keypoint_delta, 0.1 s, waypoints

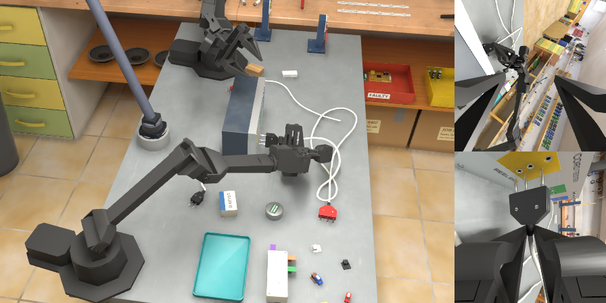R 159 1043 1124, -16 45 88, 6 -88 46, 8. L 67 850 1234, 66 38 -64, 50 -87 -1, 66. Camera 1107, 0 69 72, 100 1 0

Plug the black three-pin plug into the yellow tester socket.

R500495501496494502496502497 L500500499498503500503496500
